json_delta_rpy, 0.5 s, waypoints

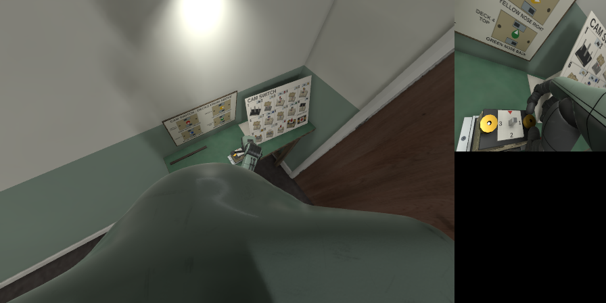R 523 -229 72, 3 -1 -100, 95 -31 3, 8, tips 13 37 127, 32 74 131, 8 54 84, -13 50 75. Camera 92 -14 965, 44 -10 -89, -22 -98 0

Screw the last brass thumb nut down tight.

{"arm": {"position": {"x": 0.4, "y": -0.5, "z": 1.2}, "rotation": {"roll": -0.1, "pitch": -0.1, "yaw": 0.0}, "grip": 0.03, "thumb": {"thumb_x": -5.4, "thumb_y": 4.1, "thumb_z": 0.2}, "index": {"index_x": 4.6, "index_y": -4.1, "index_z": 0.0}, "middle": {"middle_x": 0.0, "middle_y": 0.0, "middle_z": -0.3}, "ring": {"ring_x": 0.0, "ring_y": 0.0, "ring_z": -0.8}}}
